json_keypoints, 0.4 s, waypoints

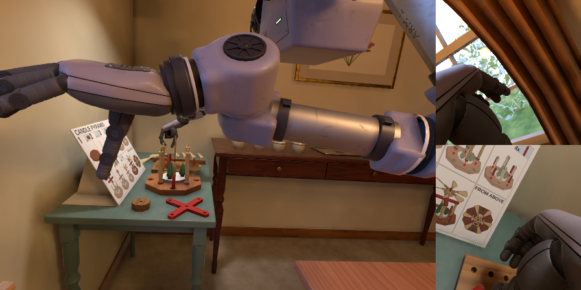R 407 -594 146, 4 0 -100, 96 -27 4, 27, tips 15 26 124, 22 68 125, 5 68 125, -11 40 66, -27 38 59. L 388 333 342, 61 -1 -79, -77 -26 -58, 96, tips 15 12 123, 26 -105 124, 5 -106 125, -16 -106 122, -40 -102 103. Base. Camera 225 601 406, -6 -98 -20, -100 4 7
{"right": {"points": [402.2, -594.5, 265.6, 384.4, -587.7, 144.8, 429.9, -600.4, 146.7], "thumb": [15.0, 25.5, 124.2], "index": [22.4, 68.0, 125.2], "middle": [5.0, 67.6, 125.3], "ring": [-11.3, 40.2, 65.8], "little": [-27.0, 37.6, 59.5]}, "left": {"points": [315.3, 334.8, 437.1, 343.8, 318.1, 307.9, 432.9, 348.3, 375.8], "thumb": [15.0, 12.0, 123.1], "index": [25.9, -105.4, 124.4], "middle": [5.0, -106.2, 125.3], "ring": [-16.1, -106.3, 121.7], "little": [-39.7, -102.0, 103.2]}, "base": [0.0, 0.0, 0.000]}

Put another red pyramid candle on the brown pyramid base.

{"right": {"points": [401.2, -663.7, 217.6, 382.4, -658.4, 96.9, 428.2, -669.7, 98.5], "thumb": [14.9, 25.6, 124.2], "index": [22.4, 68.5, 125.1], "middle": [5.0, 68.4, 125.3], "ring": [-11.5, 39.9, 65.1], "little": [-27.1, 37.6, 59.5]}, "left": {"points": [315.3, 334.9, 437.1, 343.7, 318.3, 307.9, 432.9, 348.5, 375.8]}}
